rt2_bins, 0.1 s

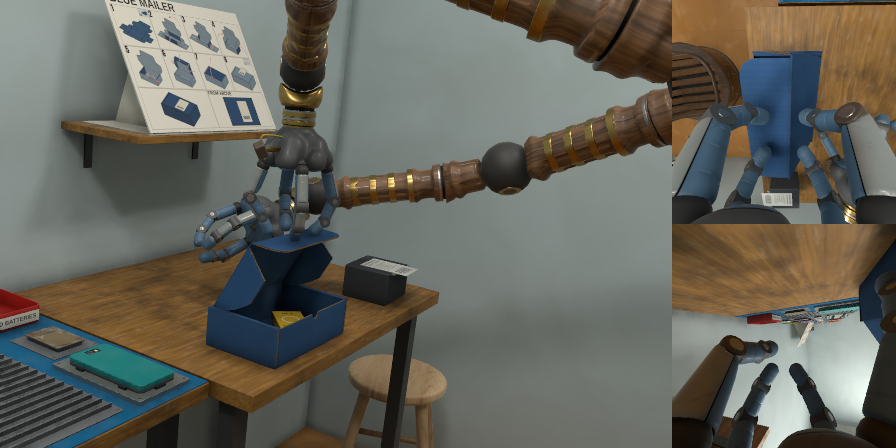R 942 50 924, 30 88 -36, -52 47 72, 30, tips 0 -25 179, 139 0 161, 0 25 179, -25 0 179. L 738 76 1018, -3 0 -100, 71 71 -2, 63, tips 0 42 179, 41 0 179, 0 -41 179, -42 0 179. Base. Camera 54 1140 1309, 47 -85 -21, -86 -50 11

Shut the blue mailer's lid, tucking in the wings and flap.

0 128 128 128 128 128 128 216 128 128 128 128 128 128 128 128 128 128 128 128 123 128 124 129 115 128 171 128 128 128 128 128 128 128 128 128 128 128 128 128 128 128
